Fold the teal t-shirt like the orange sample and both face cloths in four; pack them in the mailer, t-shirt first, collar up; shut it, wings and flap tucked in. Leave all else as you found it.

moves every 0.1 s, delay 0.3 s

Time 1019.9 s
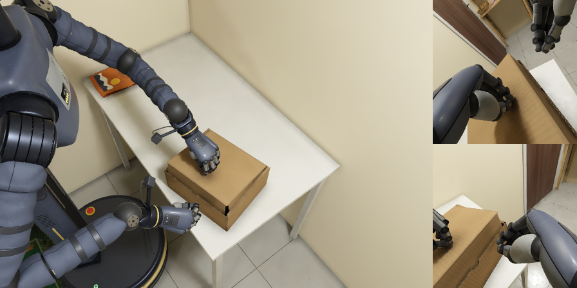C554 R481742367529571564591500458000t515543624i521553626m504550625r487551622l473553609e378699295 L489743398510599490428514568000t514456623i522446625m504450625r488449621l472447610e419703485

L497509498
L497510498
L497510498
L497510498
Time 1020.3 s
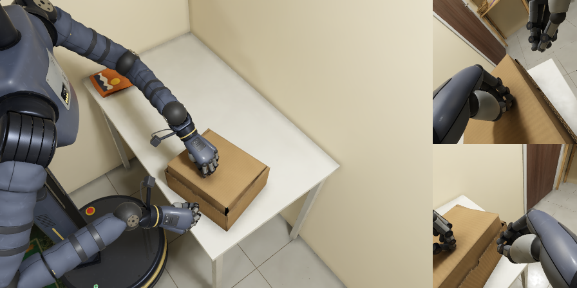C554 R481742367529571564591500458000t515543624i521553626m504550625r487551622l473553609e378699295 L488745398510599490428514568000t514456623i522446625m504450625r488449621l472447610e418704484

L498509499
L498509499
L498509499t500493498i499505499m500502499r500501500
L498509499t501493498
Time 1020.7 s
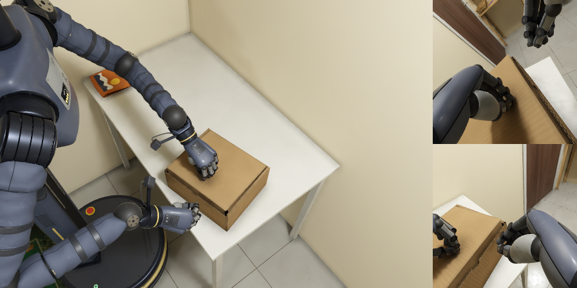C554 R481742367529571564591500458000t515543624i521553626m504550625r487551622l473553609e378699295 L488749397510599490428514568000t514456623i522446625m504450625r488449621l472447610e417706483

L498508499i499505498
L498506499
L498504499t501493498m501503499
Lt502490496i499507497m501503498
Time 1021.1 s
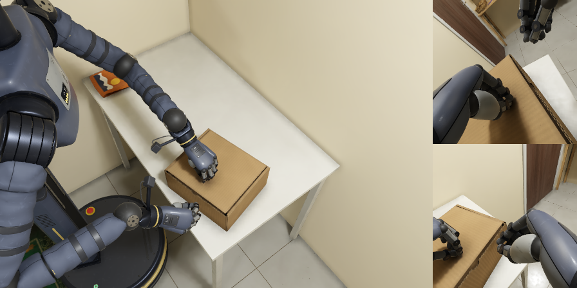C554 R481742367529571564591500458000t515543624i521553626m504550625r487551622l473553609e378699295 L487752397510599490428514568000t514454623i521446626m504450625r488450621l472447610e416707483

Lt502488496i499508497m501504498r500501499
Lt502486495i499509497
Lt503484493i499511496m500506497r500501499
L499502499t503483492i499512495
Lt502492496i499508497m500504498r500499500
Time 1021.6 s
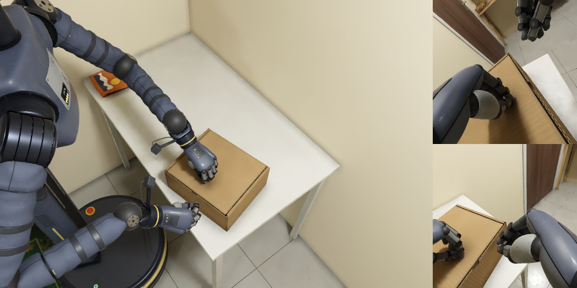C554 R481742367529571564591500458000t515543624i521553626m504550625r487551622l473553609e378699295 L487754397510599490428514568000t514453623i521446625m504449625r488450621l472447610e415707482

L499502500t501501500i500503499m500501500r500498501
Lt500502500i500502499
Lt500501500m500501500r500498501
L498502500t501497499i500504499
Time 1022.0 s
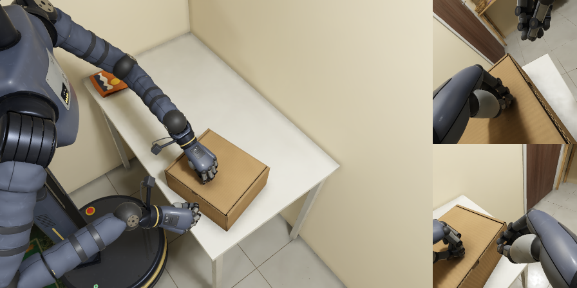C554 R481742367529571564591500458000t515543624i521553626m504550625r487551622l473553609e378699295 L487754397510599490428514568000t514452622i521445626m503450625r488451620l472447610e415707482

Lt502488495i499508497m501503498r500501500
Lt502482492i499511495m501505497r500502499
L499500500i499510496r500501499l500499500
R497499497t500492501i500508501m500510502r499511502l498509502 L498495499t501498500i499499500m500493501r499490502l498490502
